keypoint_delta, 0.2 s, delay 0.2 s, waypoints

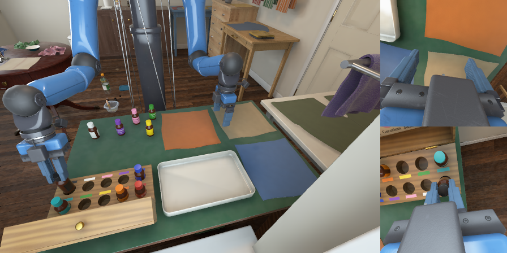R -368 455 277, 8 94 -33, -97 0 -24, 21. L 146 457 580, 0 100 0, -25 0 97, 94. Base. Camera 569, 2 67 74, 100 -3 0

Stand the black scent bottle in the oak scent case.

R500503499480499496521499506 L500499500499501500500501501 B500500500
